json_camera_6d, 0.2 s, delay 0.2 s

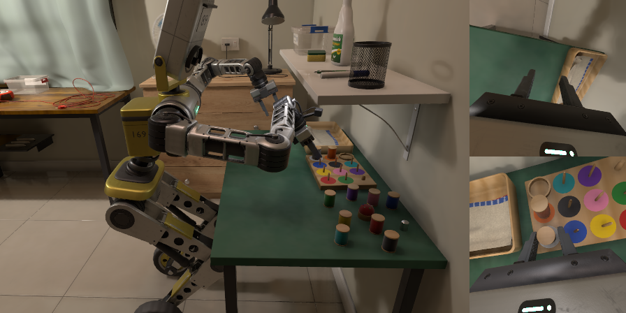R 290 -14 1085, 60 73 33, -1 42 -91, 39. L 169 -203 1344, 45 82 35, 89 -38 -24, 49. Base. Camera 1212, -3 -91 -42
{"right": {"position": [0.290, -0.014, 1.085], "rotation": [0.800, -0.541, -0.260, -0.011, 0.420, -0.908], "gripper": 0.039}, "left": {"position": [0.169, -0.203, 1.344], "rotation": [0.062, -0.420, 0.905, 0.892, -0.384, -0.239], "gripper": 0.049}, "base": [0.000, 0.000, 0.000]}

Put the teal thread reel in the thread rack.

{"right": {"position": [0.274, -0.039, 1.074], "rotation": [0.800, -0.541, -0.260, -0.011, 0.420, -0.908], "gripper": 0.039}, "left": {"position": [0.169, -0.203, 1.344], "rotation": [0.062, -0.420, 0.905, 0.892, -0.384, -0.239], "gripper": 0.049}, "base": [0.000, 0.000, 0.000]}
